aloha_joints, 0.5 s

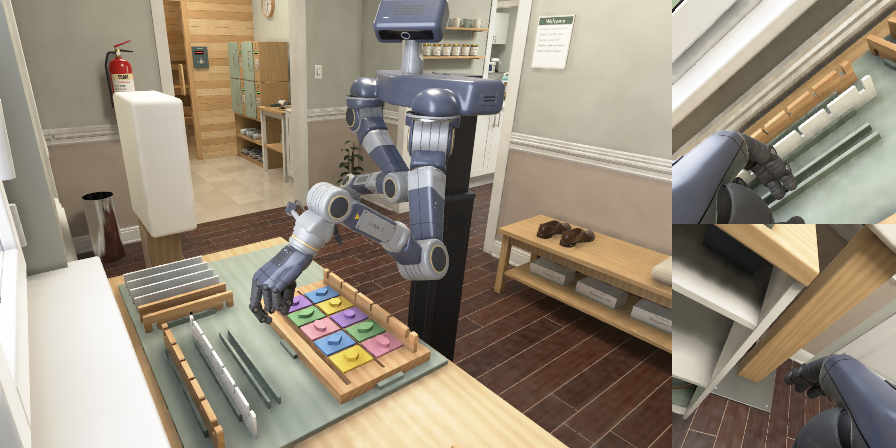R joints 84 -50 -3 122 37 -70 -94, 211 -240 786, 0 0 -100, 100 0 0, 96, tips 15 -12 123, 21 106 124, 4 106 125, -13 107 122, -28 104 102. L joints 56 41 -36 91 26 -86 1, 525 428 975, 0 0 -100, -97 -25 0, 22, tips 15 -28 124, 24 -66 125, 7 -66 126, -10 -40 66, -21 -39 59. Torso joints 623. Base. Camera 656 1145 1448, -31 -87 -37, -94 33 1
[0.984, 0.709, -0.620, 1.591, 0.449, -1.498, 0.023, 0.23, 0.015, -0.028, 0.124, 0.024, -0.066, 0.125, 0.007, -0.066, 0.126, -0.010, -0.040, 0.066, -0.021, -0.039, 0.059, 1.468, -0.880, -0.055, 2.133, 0.638, -1.228, -1.644, 1.00, 0.015, -0.012, 0.123, 0.021, 0.106, 0.124, 0.004, 0.106, 0.125, -0.013, 0.107, 0.122, -0.028, 0.104, 0.102, 0.623, 0.000, 0.000, 0.000]

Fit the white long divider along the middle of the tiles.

[0.773, 0.957, -0.576, 1.074, 0.486, -1.257, 0.006, 0.24, 0.015, -0.028, 0.124, 0.024, -0.066, 0.125, 0.007, -0.066, 0.126, -0.010, -0.040, 0.066, -0.021, -0.039, 0.059, 1.467, -0.879, -0.052, 2.132, 0.640, -1.228, -1.646, 1.00, 0.015, -0.012, 0.123, 0.021, 0.106, 0.124, 0.004, 0.106, 0.125, -0.013, 0.107, 0.122, -0.028, 0.104, 0.102, 0.623, 0.000, 0.000, 0.000]
